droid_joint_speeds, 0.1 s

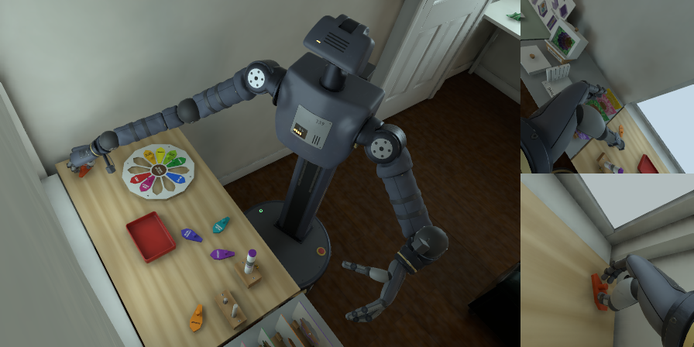R joints 25 42 1 42 10 -36 9, 518 -723 28, -10 -36 -93, 86 -49 10, 26, tips 15 26 124, 24 67 125, 6 67 126, -10 40 66, -22 39 59. L joints 23 49 20 118 67 -90 89, 520 348 447, 42 -79 -45, -73 -59 35, 96, tips 15 12 123, 21 -106 124, 4 -106 125, -13 -107 122, -28 -104 102. Torso joints 748. Base. Camera 992 291 1317, -56 -28 -78, -57 81 12

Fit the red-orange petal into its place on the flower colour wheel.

[0.01, 0.00, 0.00, -0.01, 0.00, 0.00, 0.00, 0.73, 0.000, 0.000, 0.000, 0.000, 0.000, 0.000, 0.000, 0.000, 0.000, 0.000, 0.000, 0.000, 0.000, 0.000, 0.000, 0.00, 0.00, -0.01, -0.01, 0.00, 0.00, 0.00, 0.00, 0.000, 0.000, 0.000, 0.000, 0.000, 0.000, 0.000, 0.000, 0.000, 0.000, 0.000, 0.000, 0.000, 0.000, 0.000, 0.000, 0.000, 0.000, 0.00]
